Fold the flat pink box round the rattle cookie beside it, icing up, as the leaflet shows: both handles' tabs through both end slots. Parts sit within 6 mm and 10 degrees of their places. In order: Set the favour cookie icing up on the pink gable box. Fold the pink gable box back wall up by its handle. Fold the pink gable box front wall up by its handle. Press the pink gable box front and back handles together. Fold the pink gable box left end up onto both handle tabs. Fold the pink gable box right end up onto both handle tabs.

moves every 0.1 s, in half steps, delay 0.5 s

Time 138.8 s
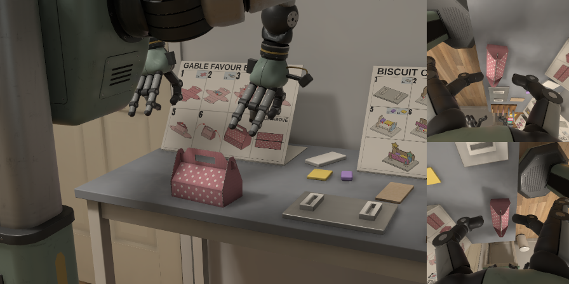C516 R526576550485598509447500415047t500467629i523598633m500531631r477602629e571489480 L469573586515599491553500585046t500533629i523398629m500469630r477400632e388480602

hold
hold
Ri500504496
R498498499
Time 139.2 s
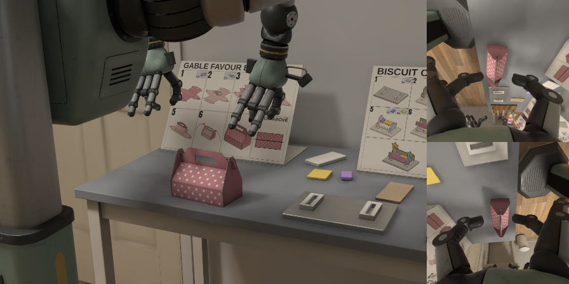C516 R525576550485598509447500415047t500467629i523598633m500531631r477602629e571489481 L469573587514599491553500585046t500533629i523398629m500469630r477400632e388480602

hold
hold
hold
Ri500504496
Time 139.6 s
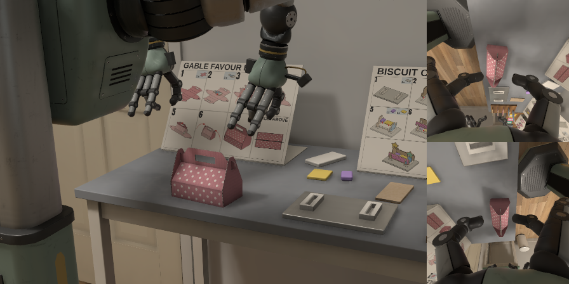C516 R525576550485598509447500415047t500467629i523599632m500531631r477602629e571489481 L469573587514599491553500585046t500533629i523398629m500469630r477400632e388480602

hold
hold
hold
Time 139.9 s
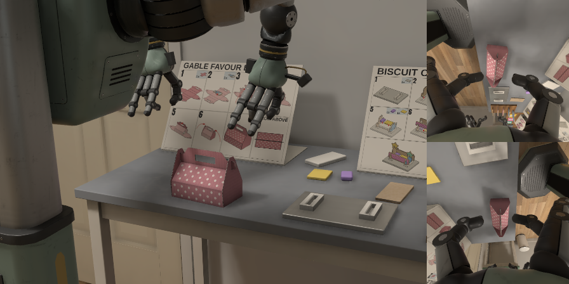C516 R525576550485598509447500415047t500467629i523598633m500531631r477602629e571489481 L469573587514599491553500585046t500533629i523398629m500469630r477400632e388480602

Ri500504496
hold
hold
hold
Ri500504496
hold
hold
hold
Ri500504496
hold
hold
hold
hold
Ri500504496
hold
hold
hold
Ri500504497
hold
hold
Ri500504496
Ri500504497
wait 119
done
